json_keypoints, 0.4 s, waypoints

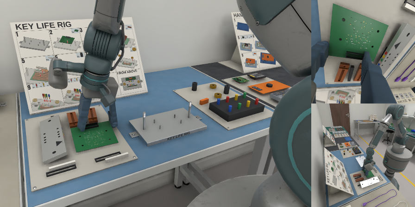R 492 319 30, 9 29 -95, -34 91 25, 74. Base. Camera -105 198 396, 88 -11 -45, -12 -99 2
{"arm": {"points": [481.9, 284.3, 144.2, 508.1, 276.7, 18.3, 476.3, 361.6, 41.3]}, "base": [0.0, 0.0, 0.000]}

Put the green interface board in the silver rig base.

{"arm": {"points": [512.9, 205.1, 217.6, 531.5, 197.8, 91.4, 501.7, 277.6, 112.9]}, "base": [0.0, -0.1, 0.000]}
